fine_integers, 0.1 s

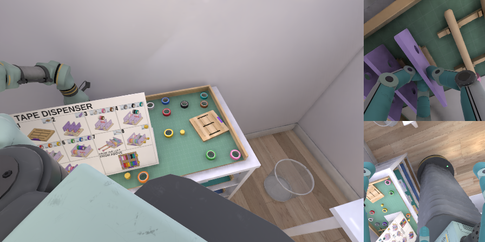R 333 -331 544, 0 0 -100, -99 11 0, 142, tips 0 -82 147, 71 41 147, -71 41 147. L 322 673 70, 0 0 -100, 69 -72 1, 0, tips 0 11 145, 5 -5 144, -4 -5 145. Base. Head 29 52. Camera 90 39 685, 54 30 -79, 49 -87 0
33347,-33096,54357,20989,-23332,-49,14210,0,-8185,14667,7073,4082,14673,-7075,4083,14672,32177,67265,7005,29086,11734,23,0,0,1061,14509,479,-465,14427,-426,-456,14498,0,0,0,5118,9016

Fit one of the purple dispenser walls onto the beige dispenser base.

33357,-33095,54352,20993,-23338,-64,14210,0,-8180,14669,7068,4079,14675,-7068,4079,14675,32209,67212,8854,29077,11729,32,5342,0,-2541,11508,-3334,1920,9552,3462,1965,9505,0,-1,0,5100,9015
